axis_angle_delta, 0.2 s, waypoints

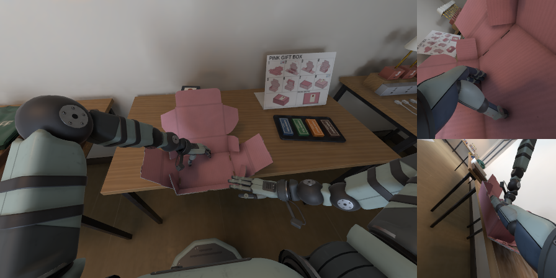R 308 -178 833, 17 34 -93, 39 84 38, 25, tips 46 87 62, 22 121 81, 4 128 86, -15 120 84. L 493 -11 814, 1 -3 -100, -33 94 -4, 81, tips 15 9 103, 17 -89 104, 4 -88 106, -10 -90 102. Base. Camera 127 -10 1385, 65 -7 -76, -11 -99 0

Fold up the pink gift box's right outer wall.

right position: 0.5 0.6 0.2; rotation: 0.24 0.77 0.59 0.1; gripper: 2.5; thumb: 0.1 0.0 0.0; index: 0.0 0.0 0.0; middle: 0.0 0.0 0.1; ring: 0.0 0.1 -0.2
left position: 0.9 0.6 4.8; rotation: 0.80 0.33 0.50 0.8; gripper: 5.3; thumb: -0.2 -1.8 0.2; index: 0.0 1.9 0.2; middle: 0.0 1.3 0.0; ring: -0.1 1.4 0.0
base: 0.0 0.0 0.0
